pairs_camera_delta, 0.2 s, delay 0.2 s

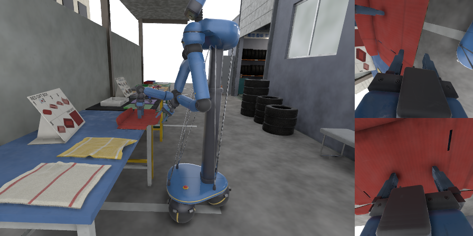R -314 -22 1627, -3 96 27, 3 -27 96, 94. L -138 7 1500, -67 71 21, 74 65 15, 52. Base. Camera 1232, 3 -97 -26

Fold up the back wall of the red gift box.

R: position x=+0 y=+4 z=+1 rotation rx=+0.0 ry=+0.0 rz=+0.1 | L: position x=+1 y=+0 z=+0 rotation rx=+0.1 ry=+0.1 rz=+0.0 | base forward=+0 left=+0 turn_left=+0.0
